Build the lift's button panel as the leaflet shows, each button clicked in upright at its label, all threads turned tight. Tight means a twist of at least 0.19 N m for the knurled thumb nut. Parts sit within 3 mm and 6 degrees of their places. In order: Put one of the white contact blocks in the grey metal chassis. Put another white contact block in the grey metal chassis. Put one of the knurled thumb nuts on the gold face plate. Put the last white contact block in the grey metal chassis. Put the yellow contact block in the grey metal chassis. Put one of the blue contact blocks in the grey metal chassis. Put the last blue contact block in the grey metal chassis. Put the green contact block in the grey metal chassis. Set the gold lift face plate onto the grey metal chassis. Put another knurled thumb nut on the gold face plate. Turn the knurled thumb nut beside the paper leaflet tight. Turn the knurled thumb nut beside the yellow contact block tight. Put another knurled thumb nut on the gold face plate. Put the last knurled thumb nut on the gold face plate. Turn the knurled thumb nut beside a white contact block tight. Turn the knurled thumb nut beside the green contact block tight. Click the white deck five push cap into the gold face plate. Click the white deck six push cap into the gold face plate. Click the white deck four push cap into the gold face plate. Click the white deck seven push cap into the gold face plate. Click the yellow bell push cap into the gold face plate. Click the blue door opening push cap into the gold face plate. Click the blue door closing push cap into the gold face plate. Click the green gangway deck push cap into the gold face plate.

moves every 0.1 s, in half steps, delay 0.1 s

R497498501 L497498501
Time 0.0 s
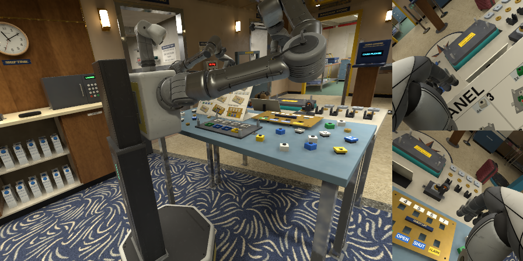C519 R595508477500600500583500556104t509490633i525612635m507613635r489613631e574503389 L555524577500600500417500444104t509510633i525388635m506387635r489387631e464506609

R497496501 L497496501
R496490500e503494504 L498490499e503494499
R496482500e501484503 L496482498e503486499
R496472500e501476503 L496472500e502476501
R497464501e503470504 L496466500e502470501
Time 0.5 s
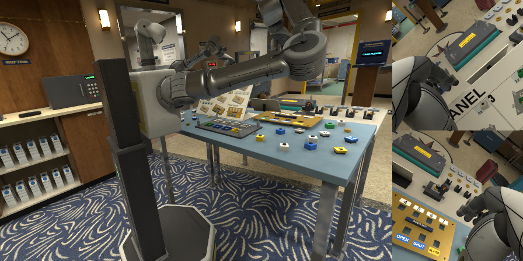C519 R595506477500600500583500556104t509490633i525612635m507613635r489613631e574501389 L555522577500600500417500444104t509510633i525388635m506387635r489387631e464504609

R497456501e503460504 L497456501e503460499
R497450501e502456505 L497452501e503456499
R496444498e503454508 L497444501e504454497
R496446500e503456508 L496446500e504454497
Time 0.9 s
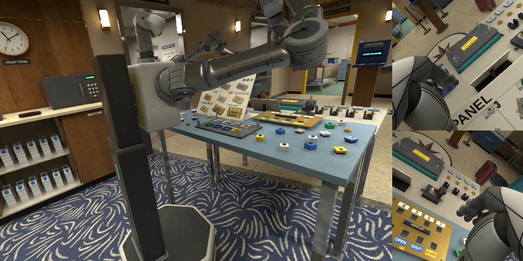C519 R595498477500600500583500556104t509490633i525612635m507613635r489613631e574493390 L555514577500600500417500444104t509510633i525388635m506387635r489387631e464496609

R497454501e502460505 L496454498e503460499
R497462501e503464504 L496462500e503466499
R497460501e503464504 L497462501e503464499
R496458500e503462504 L497460501e503462499
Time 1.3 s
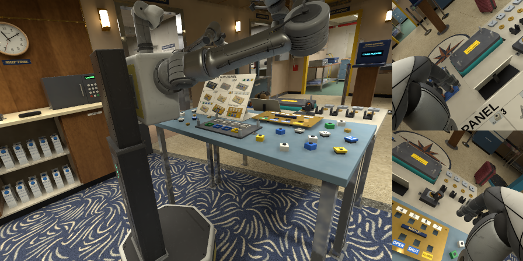C519 R595489477500600500583500556104t509490633i525612635m507613635r489613631e575484390 L555504577500600500417500444104t509510633i525388635m506387635r489387631e464487609

R496456500e503460504 L497456501e503460499
R496452500e503458504 L496454498e503458499
R497452501e502456505 L496452498e503456499
R497454501e502458505 L496454500e503458499
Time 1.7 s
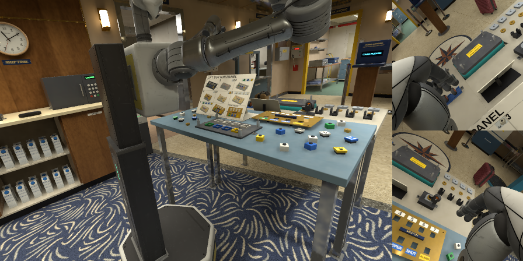C519 R595480477500600500583500556104t509490633i525612635m507613635r489613631e575476390 L555495577500600500417500444104t509510633i525388635m506387635r489387631e464478609

R496456500e503460504 L497456501e503462499
R496456500e503460504 L497458501e503462499
R497458501e503460504 L497458501e503462499
R497454501e502460505 L496454500e503460499
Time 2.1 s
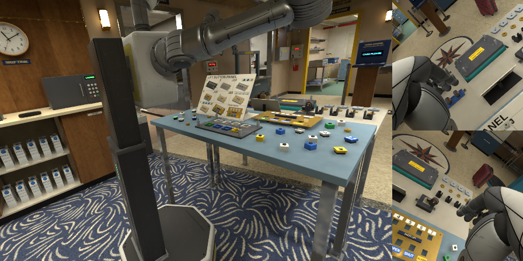C519 R595471477500600500583500556104t509490633i525612635m507613635r489613631e575467390 L555486577500600500417500444104t509510633i525388635m506387635r489387631e464470609

R496458500e502462505 L496458500e503462499
R496458500e503464504 L496460500e503464499
R496460500e503464504 L496460500e503464499
R497458501e503462504 L497458501e503462499
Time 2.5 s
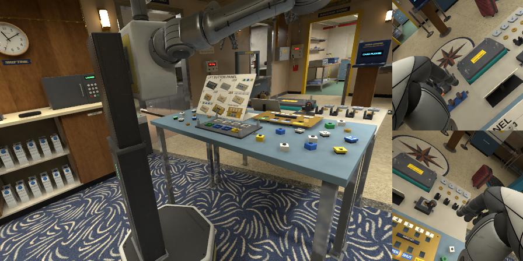C519 R595463477500600500583500556104t509490633i525612635m507613635r489613631e574458390 L555478577500600500417500444104t509510633i525388635m506387635r489387631e464461609

R496456500e503462504 L497456501e503460499
R496456500e503460504 L497458501e503462499
R496458500e503460504 L496458498e503460499
R497454501e503458504 L496454500e503458499
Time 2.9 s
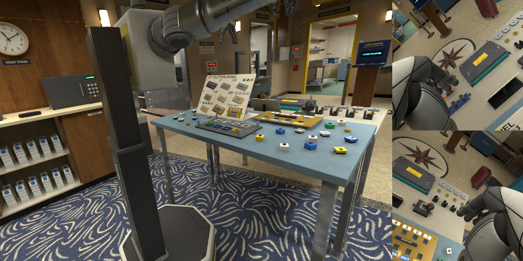C519 R595454477500600500583500556104t509490633i525612635m507613635r489613631e575450390 L555469577500600500417500444104t509510633i525388635m506387635r489387631e464453609

R497452501e503456506 L496452500e503456499
R496452500e502456505 L496452500e503456499
R496454500e503460504 L496456500e503460499
R496456500e503460504 L496456500e503460499
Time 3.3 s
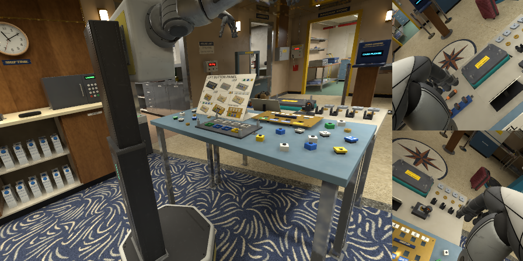C519 R595445477500600500583500556104t509490633i525612635m507613635r489613631e575441390 L555460577500600500417500444104t509510633i525388635m506387635r489387631e464443609

R497454501e503458504 L497454501e503458499
R497456501e503458504 L497456501e503460499
R496462500e502462501 L496462500e502464501
R496470500e502470501 L496472500e502470501
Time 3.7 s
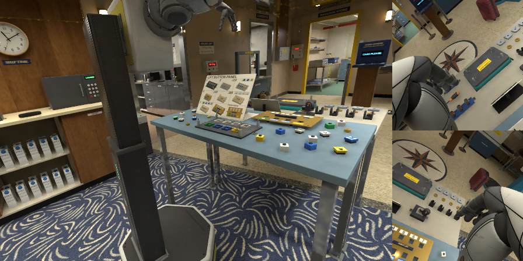C519 R595436477500600500583500556104t509490633i525612635m507613635r489613631e574432390 L555451577500600500417500444104t509510633i525388635m506387635r489387631e464434609

R496478500e503480504 L496480500e502480501
R496486500e502490505 L497486501e502488501
Le503498499
L497496501
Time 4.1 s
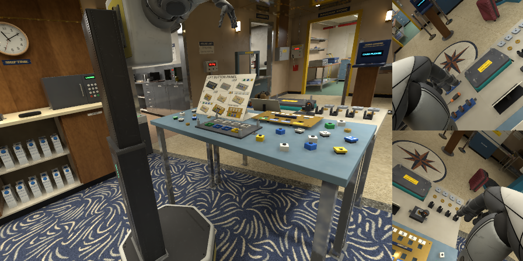C519 R595432477500600500583500556104t509490633i525612635m507613635r489613631e574427389 L555447577500600500417500444104t509510633i525388635m506387635r489387631e463429609

hold
hold
B500499500
B500493503
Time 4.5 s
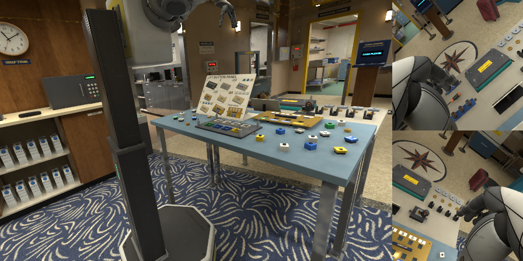C519 R595432477500600500583500556104t509490633i525612635m507613635r489613631e574426389 L555447577500600500417500444104t509510633i525388635m506387635r489387631e464429609

B499482508
B498468514
B498456519
B498447523
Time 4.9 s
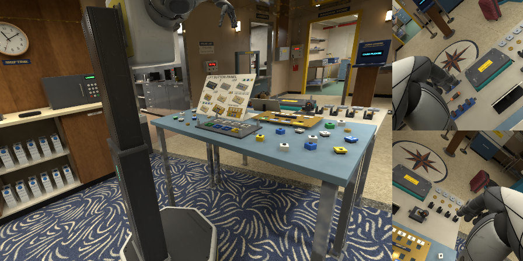C519 R598431476500600499581500558104t509490633i525612635m507613635r489613631e579426386 L555447575500600499419500442104t509510633i525388635m506387635r489387631e464429604

B498443524
B497443524
B498446524
B498452521
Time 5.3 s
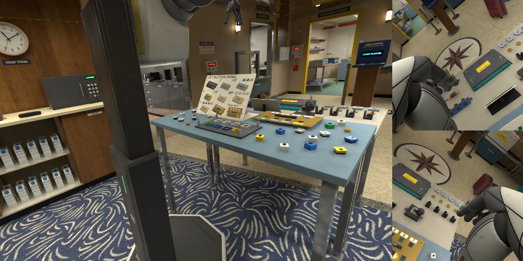C519 R611432464500600500577500564104t509490633i525612635m507613635r489613631e596426377 L562447560499600500423500436104t509510633i525388635m506387635r489387631e467429587

R490496508 B498462517
B499475511
B500488505
hold
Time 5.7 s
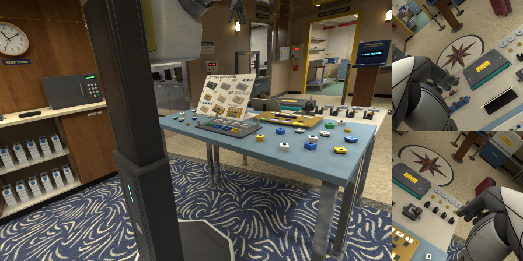C519 R618432460500600500574500567104t509490633i525612635m507613635r489613631e609426372 L564447554500600500426500433104t509510633i525388635m506387635r489387631e468430574

hold
hold
hold
hold
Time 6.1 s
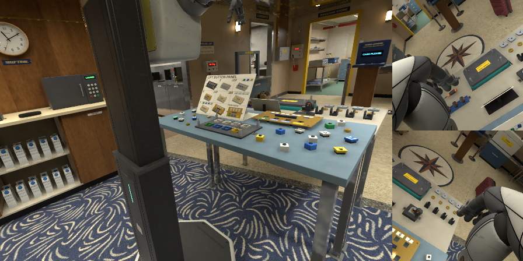C519 R617431462500600500574500567104t509490633i525612635m507613635r489613631e610426372 L563447556500600500426500433104t509510633i525388635m506387635r489387631e469430574

hold
hold
hold
hold
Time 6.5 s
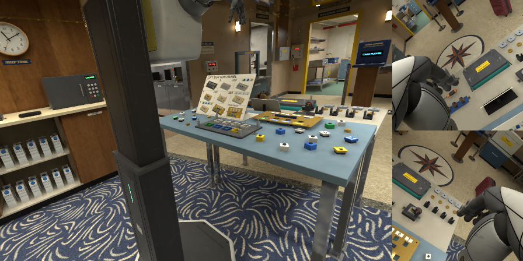C519 R618432461500600500574500567104t509490633i525612635m507613635r489613631e609426371 L564447554500600500426500433104t509510633i525388635m506387635r489387631e469429574

hold
hold
R490504503504500505500
R479512512509500511500
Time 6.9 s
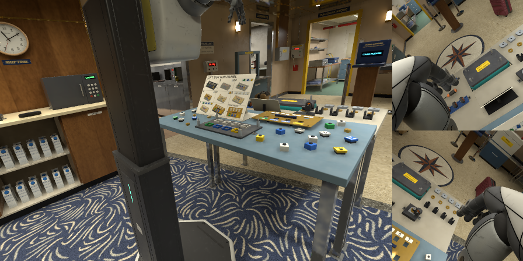C519 R617432462499600501574500567104t509490633i525612635m507613635r489613631e609427371 L564447555500600500426500433104t509510633i525388635m506387635r489387631e469429574

R465520524517500522500e503518500
R448526534524500532500e502524494
R429530540529500545500e501530488
R415528543533504560500e502542487
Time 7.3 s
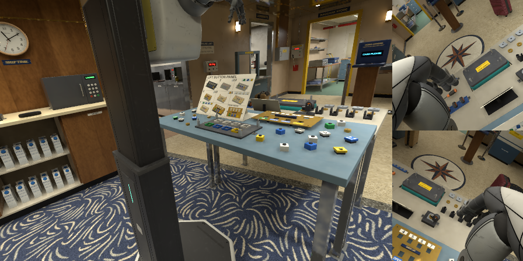C519 R607437469478596516574506567104t509490633i525612635m507613635r489613631e610431369 L564447555500600500426500433104t509510633i525388635m506387635r489387631e469429574

R403520544537510576500e500548483
R395504540537516593500e500558480
R397486534534522610500e497562470
R411464528531528628500e493562465
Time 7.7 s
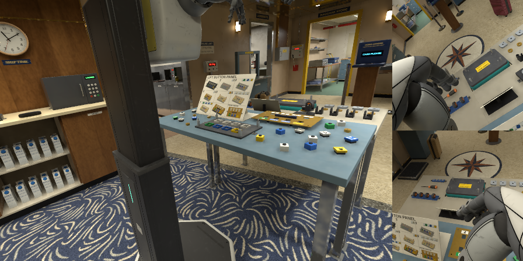C519 R588438477437568538570529565104t509490633i525612635m507613635r489613631e609438366 L564447555500600500426500433104t509510633i525388635m506387635r489387631e469429574

R438446522524536645500e486566461
R480436515514542660500e483566461
R527442510504546673500e479566458
R577462506497550683500e474566454
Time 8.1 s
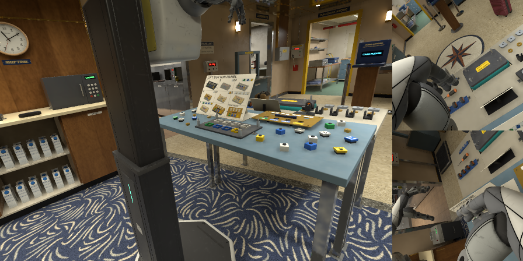C519 R578424483425481563530575558104t509490633i525612635m506613635r489613631e607450358 L564447555500600500426500433104t509510633i525388635m506387635r489387631e469429574

R620500497491552688500e469560451
R650554486485554693500
R661614475481556695500
R649668456479560691500
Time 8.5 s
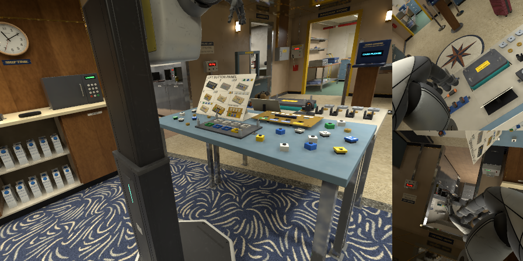C519 R613430482531448579440554559104t509490633i525612635m506613635r489613631e598463344 L564447555500600500426500433104t509510633i525388635m506387635r489387631e469430574

R620714438476564685500
R581744418475568676500e456528449
R541748401474570663500e458526455
R506728396474568646500
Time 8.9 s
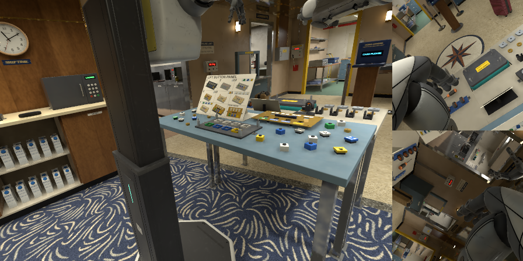C519 R633473468578525558442492581104t509490633i525612635m506613635r489613631e591468336 L564447555500600500426500433104t509510633i525388635m506387635r489387631e469430574

R480700400476566630500
R465666408477562611500e480510480
R450642415479556595500
R443612425479548578500
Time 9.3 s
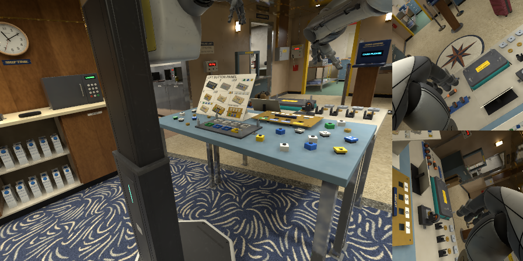C519 R628515447542588520500478598104t509490633i525612635m506613635r489613631e584471328 L564447555500600500426500433104t509510633i525388635m506387635r489387631e469429574

R445584436480540562500e491500491
R452560451484532547500e493504495 L496498499
R463540466488522533500e496508499
R478520482492512519500
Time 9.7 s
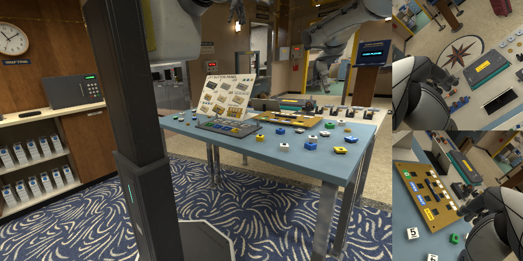C519 R617533434505600502532496595104t509490633i525612635m506613635r489613631e580472325 L564447555500600500426500433104t509510633i525388635m506387635r489387631e469430574

hold
R496498499499500502500
hold
hold
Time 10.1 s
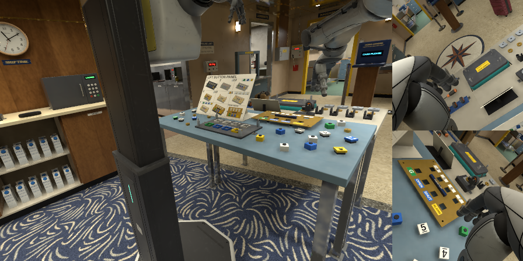C519 R615535432500600500535500594104t509490633i525612635m506613635r489613631e580472325 L564447555500600500426500433104t509510633i525388635m506387635r489387631e469430574

hold
hold
R496496499
hold
R496496499
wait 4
Lr499511501
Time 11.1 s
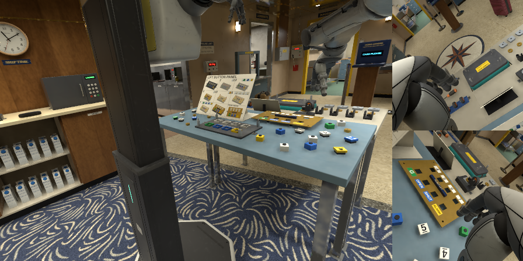C519 R615534432500600500535500594104t509490633i525612635m506613635r489613631e580472325 L564447555500600500426500433104t509510633i525388635m506387635r489387631e469429574

Lr499545493
Li501500500r500563468
Lr501551444
Lr502522452
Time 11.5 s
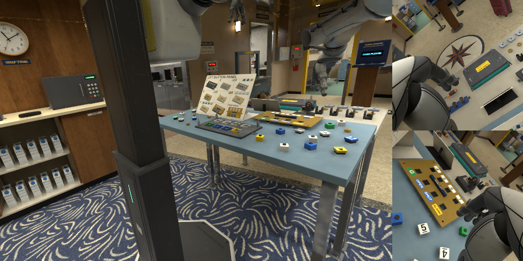C519 R615534432500600500535500594104t509490633i525612635m506613635r489613631e580472325 L564447555500600500426500433104t509510633i525388635m506387635r487446610e469429574

hold
Lr500499492
hold
Lr500500499
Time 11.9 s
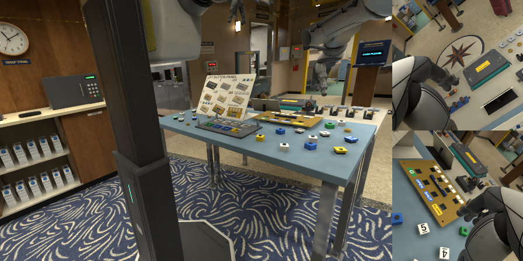C519 R615534432500600500535500594104t509490633i525612635m506613635r489613631e580472325 L564447555500600500426500433104t509510633i526388635m506387635r489456572e469429574

Rr499489501
Rr499455493
Ri501500500r500437468
Rr501449444
Rr502478452
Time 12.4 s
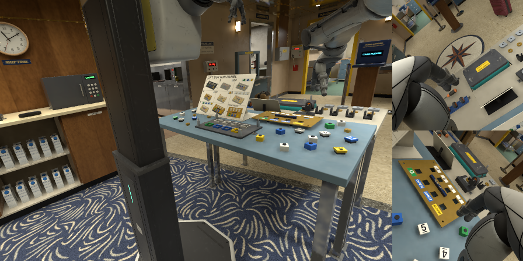C519 R615534432500600500535500594104t509490633i525612635m506613635r487565621e580472325 L564447555500600500426500433104t509510633i526388635m506387635r489457572e469429574

hold
Rr500501492
Rt500502501i500499500 Lt500498501i500501500
R497514500t501506501i500496501m500496500r500500499 L482514504500506500500t501494501i500504501m500504500
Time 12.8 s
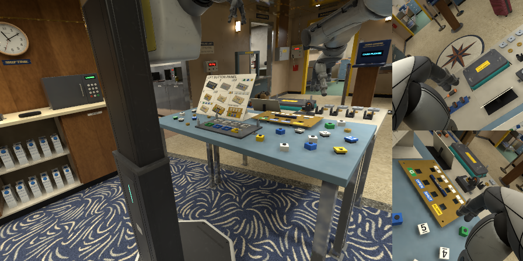C519 R615534432500600500535500594104t509490633i526612635m506613635r489543573e580472325 L564447555500600500426500433104t509510633i526388635m506387635r489457572e469429574

R497540500t501509501i500493501m500493500 L465536512500514500500t501491501i500507501m500507500
R496572502t502510500i500491500m500490500 L440562521500522500500t502491500i500510500m500510500
R496596502i500490500m500490500 L423580529500528500500i500510500m500510500
R496610502i500491499m500489500 L414592532500534500500i500509499m500511500
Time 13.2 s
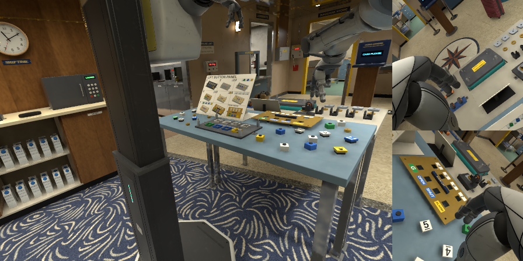C519 R615545432499600500535500594085t510501636i526602636m506604635r489543572e578482327 L557456557499600501419500442085t510499636i526398636m506397635r489457572e455438578

R497614500t500502499i500490500m500489500 L412596530498536499500t501497499i500509500m500511500
R497600498t501506500i500490500m500489500 L415596530498536499500t501493500i500510500m500511500
R497578498t501509500i500490500m500490500 L415598530499534502500t502491500i500511500m500510500
R498546499500502497500t502510500i500490500m500490500 L415598530499534502500t502490500i500510500m500510500e381518484
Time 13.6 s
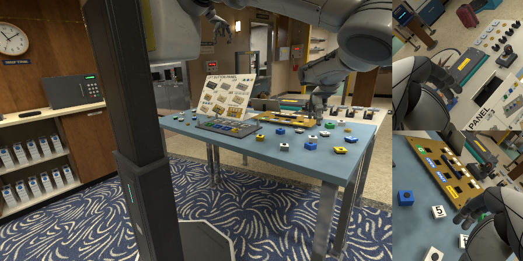C519 R615565433499600500535500594070t511505634i526591636m506591635r489543572e574493330 L542473563500600501408500461070t511495634i526409636m506409635r489457572e435446579

Rt502510500i500495500m500495500 L413598529500534500500t502490500i500505500m500505500e384508476
Rt500501500i500499500m500499500 L412596530498536499500t500499500i500501500m500501500e397502473
R498496499500500500500t500505499i500496499m500496499r500500499 L414594532498536499500t500495500i500504500m500503500r500500499
Rt500501500i500498500m500498500r501500500 L414598532500534500500t500499500i500502500m500502500r501500500
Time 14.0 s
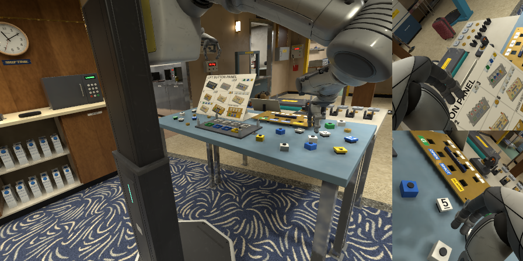C519 R615571433500600500536500593051t513515634i526582636m506583635r489543572e572498331 L524494569500600501401500485051t513485634i526418636m506417635r489457572e411448575

Rt501504500 L415598530500534500500t501495500
R500498500t500504500i500499500m500499500 L416596528499536502500t500496500i500501500m500502500
Rt501512499i499494499m500494499r499500498 L416596531500536500500t501489499i499505499m500505499r499500498
Rt500502500i500501500m501500500r499500500 L415596530502536501500t500498500i500499500m500499500r499500500
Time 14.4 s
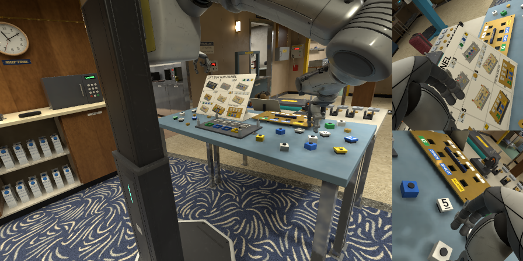C519 R614571433500600500536500593045t513519634i526580635m506580635r490543571e572498331 L507514576500600500401500511045t513481634i526420636m506420635r490457571e396447569

L415596530502534501500
L415596530502536501500
Ri500501500 L416596528500536500500
L417596527499536502500
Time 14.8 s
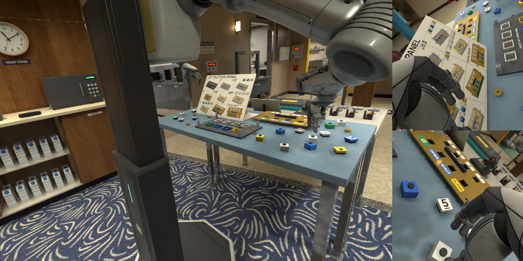C519 R615571433500600500536500593043t514521634i526581635m507580635r489543571e572498331 L490534583501600500406500535043t514478634i526420635m506419635r489457571e391449567

L420598526500536503500
L424600527502534501500
L429602523502530501500
L446590518502522501500
